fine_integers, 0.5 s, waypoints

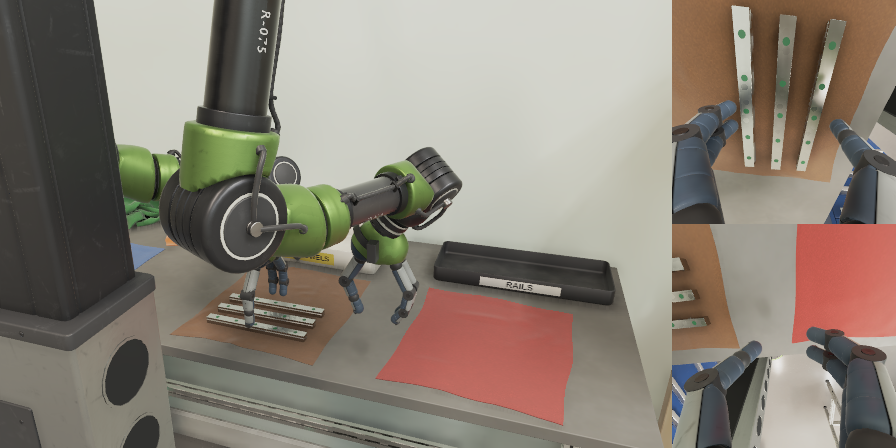R 299 -266 101, 0 0 -100, -2 -100 0, 49, tips 0 -34 146, 12 33 147, -12 32 147. L 357 -32 39, 1 0 -100, -100 1 -1, 103, tips 0 61 145, 12 -59 147, -12 -59 147. Base. Camera -478 -460 566, 88 30 -37, 32 -95 0
29895,-26646,10133,31369,-317,6,4898,0,-3352,14584,1151,3277,14675,-1151,3235,14690,35667,-3157,3870,-22083,22266,-29,10340,0,6110,14544,1151,-5942,14660,-1152,-5938,14682,0,0,0

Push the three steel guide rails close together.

29980,-26640,10161,31363,-317,7,4951,0,-3314,14589,1152,3309,14678,-1152,3262,14692,36110,-3218,3670,-22188,22376,39,11524,0,6633,14544,1152,-6491,14664,-1151,-6568,14688,-30,37,1
